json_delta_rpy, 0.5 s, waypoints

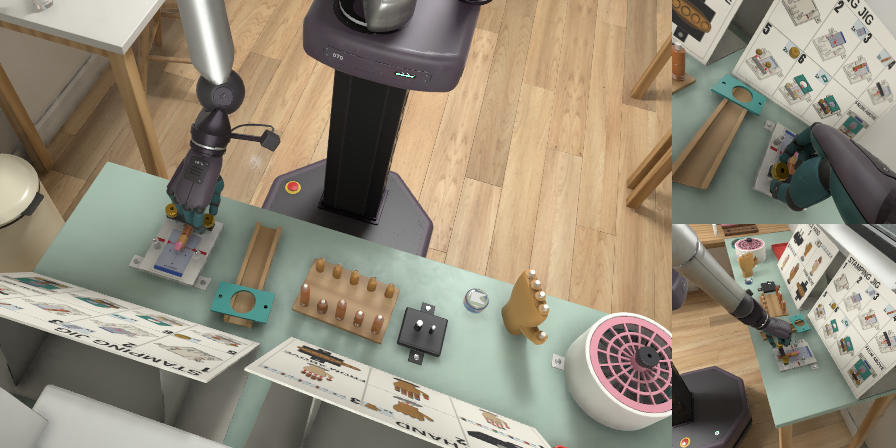R 419 -180 53, 0 0 -100, 99 -10 0, 15, tips 14 26 124, 16 68 125, 6 45 70, -10 42 62, -22 41 56. Base. Camera 909 142 942, -53 -10 -84, -29 95 7

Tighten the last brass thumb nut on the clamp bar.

{"arm": {"position": {"x": 0.0, "y": -0.3, "z": -0.1}, "grip": 0.00, "thumb": {"thumb_x": -12.0, "thumb_y": 11.4, "thumb_z": -0.7}, "index": {"index_x": 13.0, "index_y": -11.2, "index_z": -0.8}, "middle": {"middle_x": -0.1, "middle_y": -0.1, "middle_z": 0.0}, "ring": {"ring_x": 0.0, "ring_y": 0.0, "ring_z": 0.1}, "little": {"little_x": 0.2, "little_y": 0.0, "little_z": 0.1}}}
